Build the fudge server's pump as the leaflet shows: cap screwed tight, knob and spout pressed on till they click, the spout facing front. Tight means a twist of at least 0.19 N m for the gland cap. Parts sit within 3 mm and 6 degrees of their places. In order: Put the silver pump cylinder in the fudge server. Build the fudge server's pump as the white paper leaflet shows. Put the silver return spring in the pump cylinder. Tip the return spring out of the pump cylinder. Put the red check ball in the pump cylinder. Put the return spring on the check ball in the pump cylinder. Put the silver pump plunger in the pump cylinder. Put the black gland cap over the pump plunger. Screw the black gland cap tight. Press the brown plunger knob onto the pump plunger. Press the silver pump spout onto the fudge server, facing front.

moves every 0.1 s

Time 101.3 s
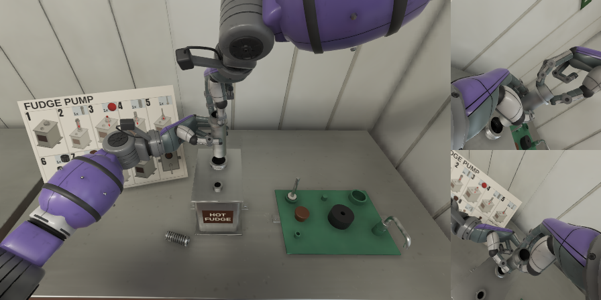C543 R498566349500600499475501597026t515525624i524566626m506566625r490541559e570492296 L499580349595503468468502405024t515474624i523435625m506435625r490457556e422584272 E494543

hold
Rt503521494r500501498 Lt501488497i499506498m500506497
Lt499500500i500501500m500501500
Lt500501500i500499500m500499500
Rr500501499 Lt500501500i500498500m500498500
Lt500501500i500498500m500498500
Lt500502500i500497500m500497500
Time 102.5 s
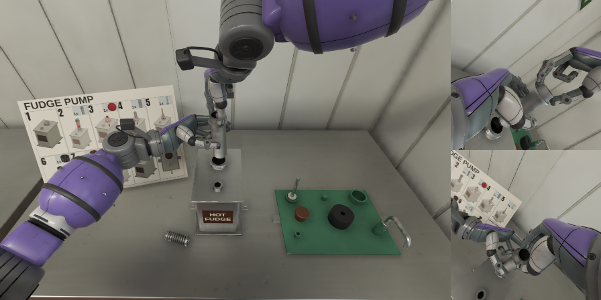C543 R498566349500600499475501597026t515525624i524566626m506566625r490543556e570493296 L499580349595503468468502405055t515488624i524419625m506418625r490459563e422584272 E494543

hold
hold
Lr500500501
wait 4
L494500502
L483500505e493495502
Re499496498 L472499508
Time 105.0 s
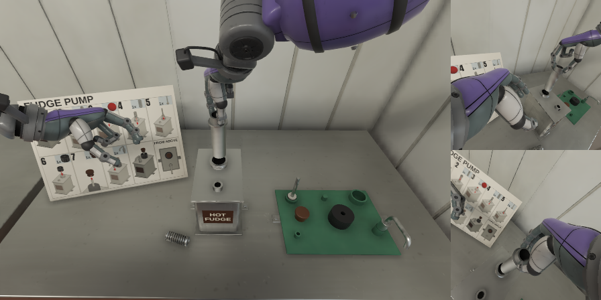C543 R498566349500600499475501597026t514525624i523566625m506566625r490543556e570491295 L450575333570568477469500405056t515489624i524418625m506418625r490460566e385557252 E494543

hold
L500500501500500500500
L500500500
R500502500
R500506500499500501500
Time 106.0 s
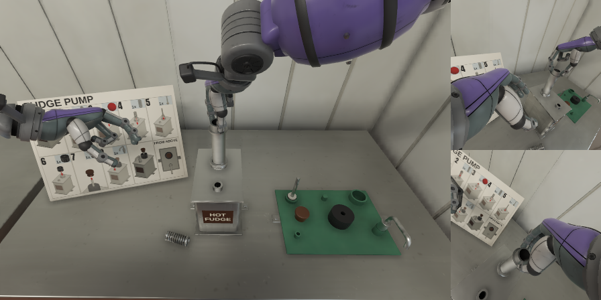C543 R498571349499600498475501597026t514525624i524566625m506566625r490543556e569495297 L450575333569568477468500405056t515489624i524418625m506418625r490460566e385557252 E494543

R500521499e502517508
R500528499e503522510
R500532500
R500533500
R500531500
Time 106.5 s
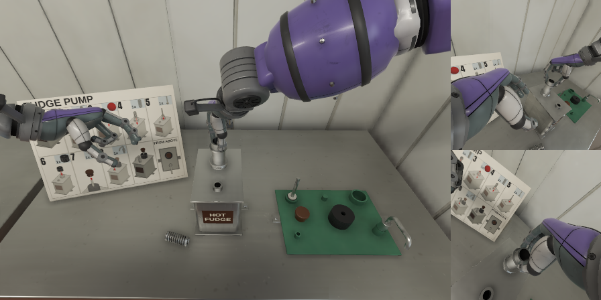C543 R498586349499600498475502597026t514525624i524566625m506566625r490543556e569504302 L450575333569568477468500405056t515489624i524418625m506418625r490460566e385556251 E494543

R500527500
R500521500e503519505
R500513499e505518504
hold
R500500500
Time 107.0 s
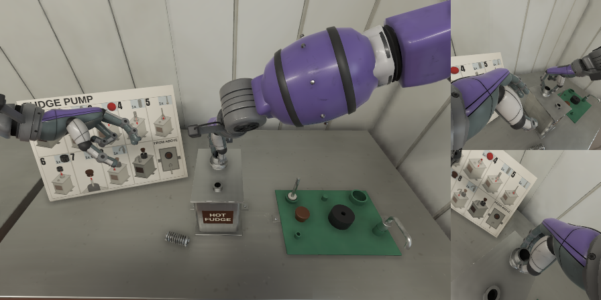C543 R498595349499600498475501597026t514525624i524566625m506566625r490543556e570513304 L450575332569568477468500405056t515489624i524418625m506418625r490460566e385556251 E494543

hold
hold
Rt501511498i499494499m500495499 L499501499500499503500t500495500i500505500m500505500
Rt501500500i500500501m500499500 L497501498500498507500
R500499500499499501500t500499500i500501500m500501500 L496501497500496511500t500495500i500505500m500505500
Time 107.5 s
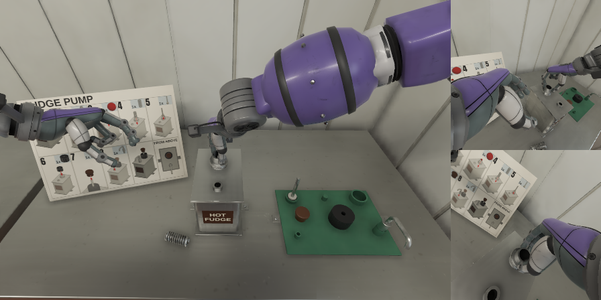C543 R498595349499600498475501597028t514524624i523567626m506566626r490543556e570513304 L449575332566571478470498405049t515486624i524422625m506421626r490460566e384555251 E494543

R500498500t500499500i500502500m500502500 L495502496500495513500i500501500
R500490500500499500500t500499499i500502499m500502499 L494502495500495515500t501489499i500505500m500505499r500500498
R501480500t500498500i500503500m500503500 L494502495500495515500t500498500i500501500m500502500r500499500
R509474500500501500500t500492500i500508500m500509500r500499504 L495502495501494514500m500499500r500500501
R519476499500502500500t500490500i500511500m500512500r500497506 L495503495501494514500t500504500i500498500m500498500r500500501
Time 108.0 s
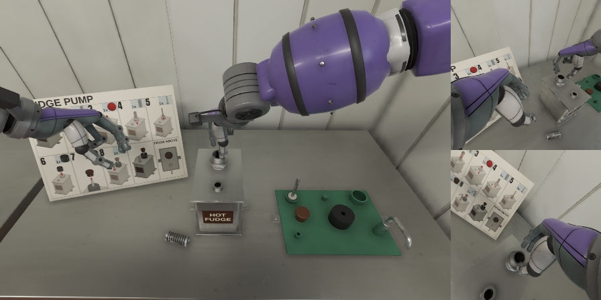C543 R500588349498600498474502597036t514520624i524571626m506571625r490543556e572509303 L445577330548586484480493402040t515480624i524425625m506425625r490459566e382550249 E494543

R533484499500503499500t500493500r500497507e526488486 L495502495501494515500
R544495499500504499500r500499506e532494484 L495503495501494515500
R548502499500505500500r500500504e539506483 L495503496502494514500
R550504499500506499500t501500500r500500503e542515482 L495504495502494514500
R549502500501505499500e539513479 L495502495503493514500
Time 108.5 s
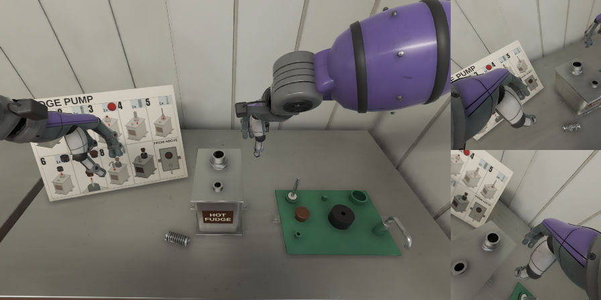C543 R521585348499600498482501598052t514513624i524580625m506580625r490540565e590510294 L442579328526596491494492400043t515482624i524424625m506424625r490460566e381548250 E494543

R548501500501505499500r500500501e538513476 L495502495503493513500
R547503499500505499500e535516476 L495504496503494513500
R545504499500505499500 L495504496503494513500
R536501499500504500500 L496502497503495511500
R527500499500503500500 L497501497502496508500
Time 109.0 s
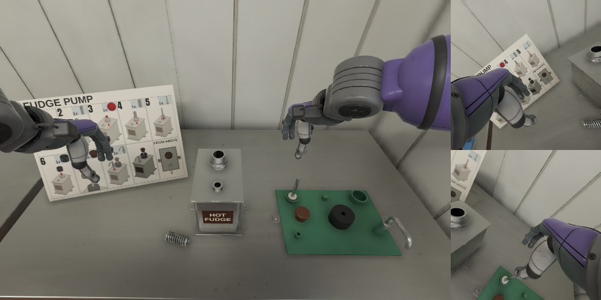C543 R545586347500600500490500600052t515513624i524580625m506580625r490540566e607516281 L438581326504600499507499400043t515482624i524424625m506424625r490460566e382548252 E494543

R514501500 L498502498
L499501499500499502500
R500500501
R500500500
E502500
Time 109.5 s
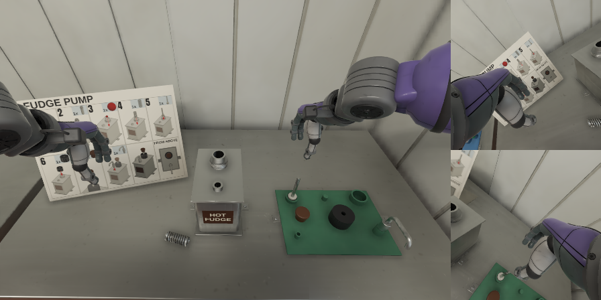C543 R549586347500600499491501600052t515513624i524580625m506580625r490540566e609517279 L438581325500600500509500400043t515482624i524424625m506424625r490460566e383548253 E494543

E514502
E538507
E570512
E601517
E628521
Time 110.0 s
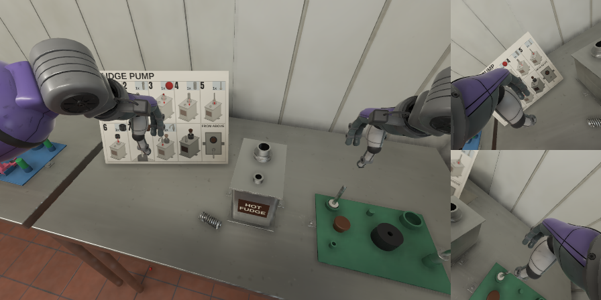C546 R582585328500600500522501598052t515513624i524580625m506580625r490540566e619516245 L469580340500600500479500402043t515482624i524424625m506424625r490460566e395547288 E512546

E648525
E660527
E661527
E654526
E637523
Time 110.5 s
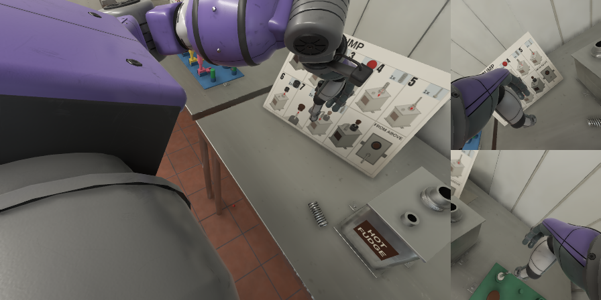C554 R629582238499600500586501550052t515513624i524580625m506580625r490540566e593513154 L561577330500600500414500450043t515482624i524424625m506424625r490460566e473544348 E559554

E613519
E581513
E548508
hold
hold
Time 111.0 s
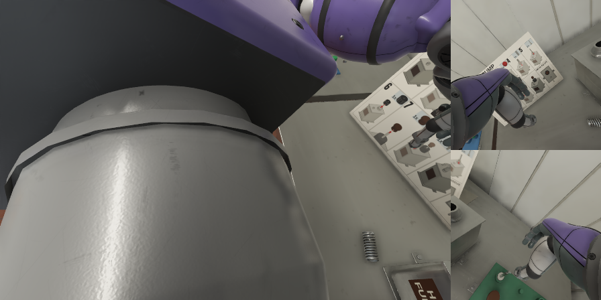C557 R623581194499600500599501517052t515513624i524580625m506580625r490540566e560512128 L592576303500600500401500483043t515482624i524424625m506424625r490460566e515543352 E579557

hold
hold
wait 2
L492502507500497500500e489493504
L483506516500494500500
L473509525500490500500
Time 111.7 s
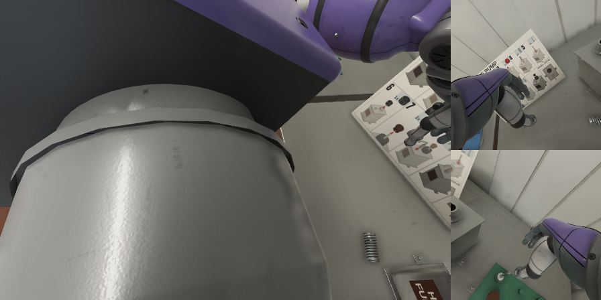C557 R624582194500600500599500516052t515513624i524580625m506580625r490540566e560512128 L590578306500600500402500479043t515482624i524424625m506424625r490460566e511541354 E580557

L465513532500488500500
L460512536500486500500
L459512536500486500500
L460513535500486500500
L460514536500486500500
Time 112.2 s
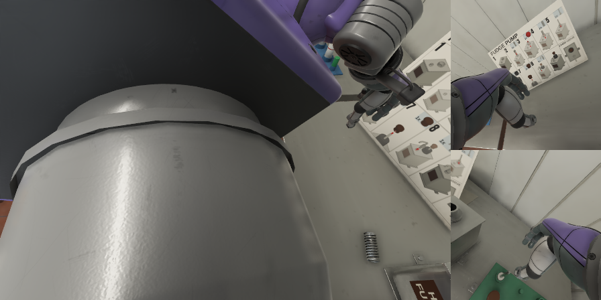C557 R623582194499600500599500516052t515513624i524580625m506580625r490540566e560512128 L570584324500600500410501456043t515482624i524424625m506424625r490460566e486528357 E580557

L460513537500486501500
L460513536500486501500
L460514535500485500500e466470487
L459516534500485500500e470476486
L459519531500484500500
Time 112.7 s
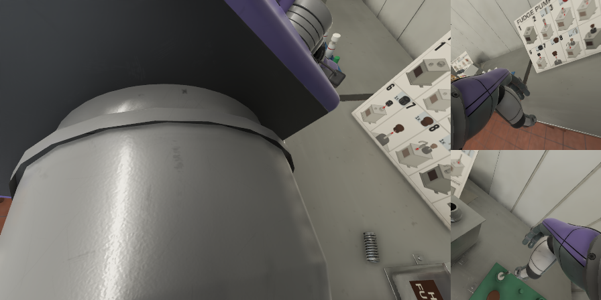C557 R623582194499600500599501516052t515513624i524580625m506580625r490540566e560512128 L549592343500600500425500434043t515482624i524424625m506424625r490460566e466510352 E580557

L458523528500483500500
L458528523500482501500
L458532518500482501500
L460535511500482500500
L462538506500481500500
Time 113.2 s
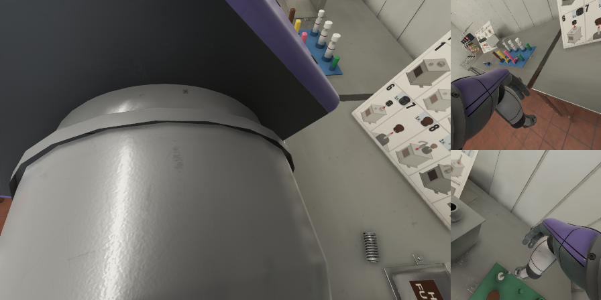C557 R623582194499600500599501516052t515513624i524580625m506580625r490540566e560512128 L527607355500600500450500414043t515482624i524424625m506424625r490460566e461508349 E580557

L465541501500482500500
L466543497501482501500
L467544493500482501500
L468545490500481500500
L472544488500481500500
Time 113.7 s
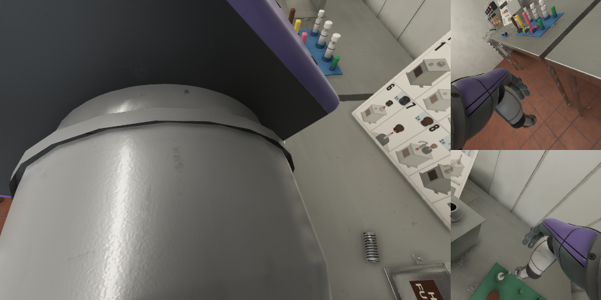C557 R623582194499600500599501516052t515513624i524580625m506580625r490540566e560512128 L509630353500600500480500402043t515482624i524424625m506424625r490460566e469521354 E580557

L475544487500481501500
L483531490500486501500
L490519493500491500500
L494512495500494500500
L496511496500495501500
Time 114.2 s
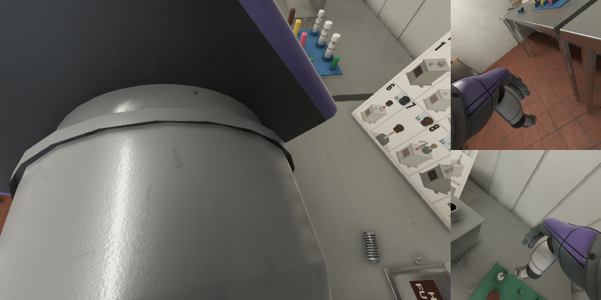C557 R623582194500600500599500516052t515513624i524580625m506580625r490540566e560512128 L500645348501600500503500400043t515482624i524424625m506424625r490460566e481534356 E580557

L495511496500495501500
L496511495500496500500
L496512495500496500500e504514498
L496512495500495500500e497514497
L494514494500494500500e492516496
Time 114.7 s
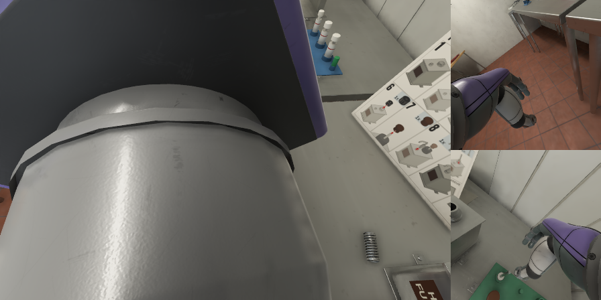C557 R623582194499600500599501516052t515513624i524580625m506580625r490540566e560512128 L498651346500600500512500401043t515482624i524424625m506424625r490460566e483541356 E580557

L494515494500493500500e490519494
L494516492500492500500e491520494
L495516492500492500500e491519493
L495517492500493500500e490520492
L494524487500489500500e487530486
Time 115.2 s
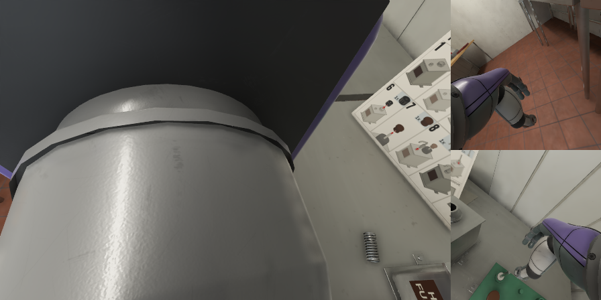C557 R623581194500600500599500516052t515513624i524580625m506580625r490540566e560512128 L495659342500600500525500403043t515482624i524424625m506424625r490460566e478551352 E580557

L492535481500484500500e484542478
L493540477500481500500e483547471
L493541475500481500500e484547466
L494542474500481500500e487546463
L495541475501481500500e490542460
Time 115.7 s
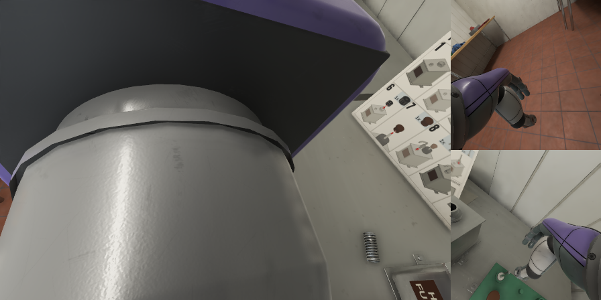C557 R623582194500600500599500516052t515513624i524580625m506580625r490540566e560512128 L491680330500600499555500416043t515482624i524424625m506424625r490460566e470574337 E580557

L495540475501481500500e494538459
L496538476500482500500e498534458
L496532480500485500500e500527464
L497523485500489499500e502518473
L498513492500494500500e502509486
